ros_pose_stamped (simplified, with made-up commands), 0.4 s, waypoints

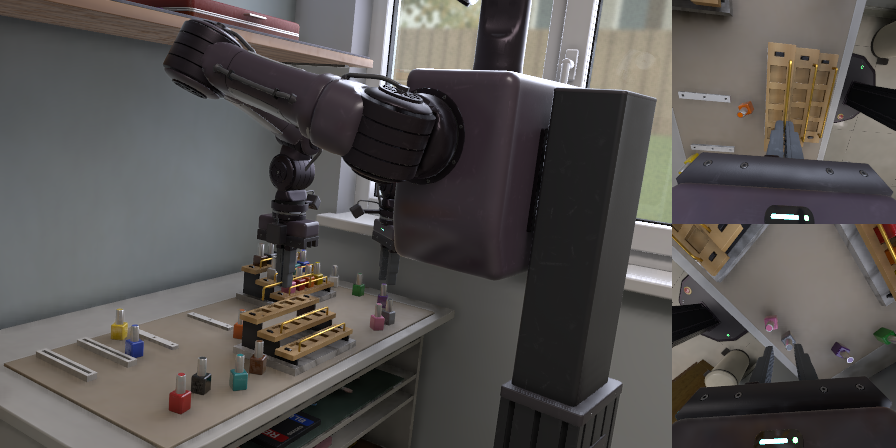R 386 -249 117, 0 0 -100, 87 -48 0, 29. L 424 31 142, -1 0 -100, -99 -14 1, 2. Base. Camera -401 857 470, 64 -75 -18, -74 -66 9
right_pose: {position: {x: 0.3864, y: -0.2495, z: 0.1174}, orientation: {x: -0.862, y: -0.508, z: -0.003, w: 0.001}}
right_gripper: {position: 0.0289}
left_pose: {position: {x: 0.4243, y: 0.0310, z: 0.1417}, orientation: {x: 0.756, y: -0.655, z: -0.002, w: 0.005}}
left_gripper: {position: 0.0021}
base: {forward: 0.0000, left: 0.0000, turn_left: 0.000}

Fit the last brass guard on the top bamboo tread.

right_pose: {position: {x: 0.3867, y: -0.2493, z: 0.1173}, orientation: {x: -0.861, y: -0.508, z: -0.002, w: 0.001}}
left_pose: {position: {x: 0.4197, y: 0.0288, z: 0.1218}, orientation: {x: 0.755, y: -0.655, z: -0.002, w: 0.006}}
left_gripper: {position: 0.0001}
base: {forward: -0.0001, left: 0.0000, turn_left: 0.000}
